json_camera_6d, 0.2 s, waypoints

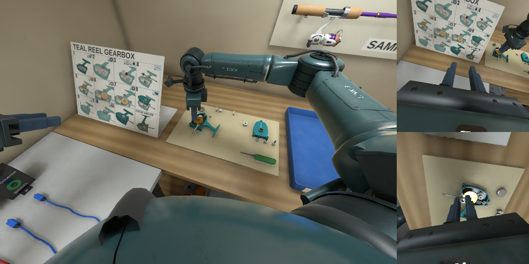R -16 -65 587, 0 65 76, 0 -76 65, 13. L -340 -28 335, 22 -22 95, 96 20 -18, 30. Base. Head -20 49. Camera 475, 0 -66 -75
{"right": {"position": [-0.016, -0.065, 0.587], "rotation": [-1.000, -0.003, 0.001, 0.003, -0.756, 0.654], "gripper": 0.013}, "left": {"position": [-0.340, -0.028, 0.335], "rotation": [0.151, -0.956, -0.252, 0.964, 0.199, -0.176], "gripper": 0.030}, "base": [0.000, 0.000, 0.000], "head": [-0.354, 0.848]}

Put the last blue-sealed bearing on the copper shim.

{"right": {"position": [-0.001, -0.075, 0.603], "rotation": [-0.999, -0.042, 0.035, 0.054, -0.755, 0.654], "gripper": 0.009}, "left": {"position": [-0.340, -0.028, 0.335], "rotation": [0.155, -0.957, -0.246, 0.963, 0.202, -0.177], "gripper": 0.030}, "base": [0.000, 0.000, 0.000], "head": [-0.355, 0.848]}
